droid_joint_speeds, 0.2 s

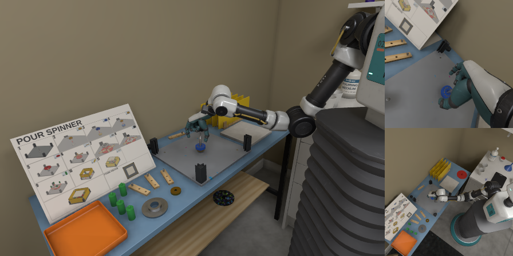R joints 16 10 95 -6 -77 31, 518 -336 108, 3 4 -100, 86 -51 0, 48, tips 15 4 123, 15 91 124, 6 43 74, -10 40 66, -22 39 59. Torso joints 442. Base. Camera 502 528 573, 4 -90 -44, -100 -1 -5

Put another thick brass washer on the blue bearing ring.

[0.13, -0.23, 0.06, 0.35, 0.04, -0.55, 0.66, 0.005, 0.044, -0.043, 0.002, -0.030, -0.035, 0.000, 0.000, 0.000, 0.000, 0.000, 0.000, 0.000, 0.000, 0.000, 0.000, 0.000, 0.000, 0.00]
